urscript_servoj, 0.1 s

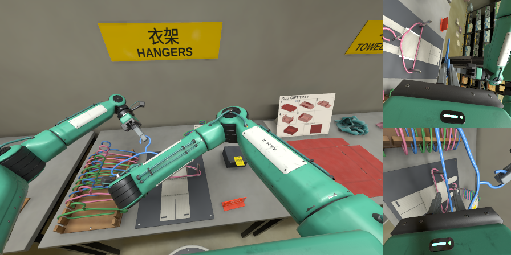R joints 81 -7 -106 108 42 -99 28, 449 151 205, 65 -1 -76, 76 1 65, 30. L joints 71 35 -74 70 131 -102 -35, 588 162 276, -63 -58 -53, -64 0 77, 6. Torso joints 755. Base. Camera 139 -7 743, 73 -8 -68, -11 -99 0
servoj([1.4194, -0.1280, -1.8482, 1.8791, 0.7247, -1.7216, 0.4885]) # right
rq_move(186) # right
servoj([1.2416, 0.6128, -1.2990, 1.2190, 2.2880, -1.7748, -0.6090]) # left
rq_move(242) # left
set_torso([0.755])
set_base([0.000, 0.000, 0.0000])

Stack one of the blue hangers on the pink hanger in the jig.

servoj([1.4054, -0.1279, -1.8577, 1.8211, 0.7140, -1.6739, 0.4565]) # right
servoj([1.2416, 0.6124, -1.2991, 1.2181, 2.2884, -1.7754, -0.6088]) # left
rq_move(255) # left
set_base([0.000, 0.000, 0.0001])
